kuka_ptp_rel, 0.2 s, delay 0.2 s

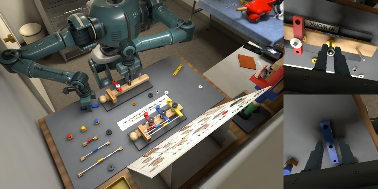R joints 105 91 -117 136 81 -82 -23, 286 -340 884, 0 0 -100, -93 37 0, 34. L joints 96 -3 -89 102 -84 89 -75, 300 -101 964, 0 0 -100, 0 100 0, 15. Torso joints 367. Base. Camera 857 -430 1699, -48 36 -80, 58 82 2

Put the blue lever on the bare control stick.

R: PTP_REL {A1 0.01, A2 -0.14, A3 0.03, A4 -0.13, A5 0.05, A6 -0.09, A7 -0.08}
R: GRIP(0.0)
L: PTP_REL {A1 -0.74, A2 -0.02, A3 -0.91, A4 0.10, A5 -0.88, A6 -0.71, A7 0.05}
L: GRIP(0.0)
